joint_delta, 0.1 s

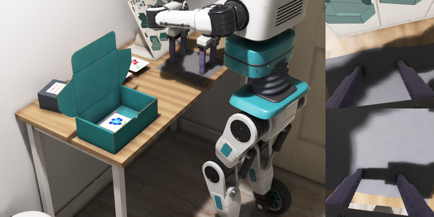R joints 70 20 -98 112 -113 83 -94, 322 -29 14, 0 0 -100, 16 -99 0, 75. L joints 76 7 -97 71 -101 78 -104, 484 -4 13, 0 0 -100, 16 -99 0, 75. Torso joints 373. Base. Camera -884 1458 1106, 58 -58 -57, -71 -71 0

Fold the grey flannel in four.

R497500498496497496497500 L496497498493498496497500 B500500500
